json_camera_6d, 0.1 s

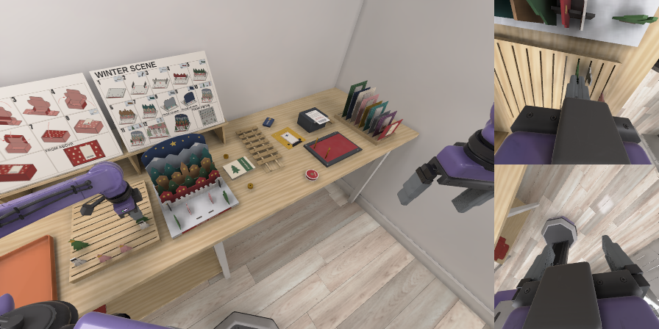R 372 71 397, 0 67 74, 99 12 -11, 94. L -381 175 688, -1 68 74, 49 65 -59, 3. Base. Camera 701, 0 -68 -74
{"right": {"position": [0.372, 0.071, 0.397], "rotation": [0.162, -0.731, 0.663, 0.987, 0.119, -0.109], "gripper": 0.094}, "left": {"position": [-0.381, 0.175, 0.688], "rotation": [0.873, -0.356, 0.334, 0.489, 0.646, -0.587], "gripper": 0.003}, "base": [0.000, 0.000, 0.000]}

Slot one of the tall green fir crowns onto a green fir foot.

{"right": {"position": [0.372, 0.071, 0.397], "rotation": [0.162, -0.731, 0.663, 0.987, 0.119, -0.109], "gripper": 0.094}, "left": {"position": [-0.381, 0.171, 0.684], "rotation": [0.872, -0.356, 0.335, 0.489, 0.645, -0.587], "gripper": 0.000}, "base": [0.000, 0.000, 0.000]}
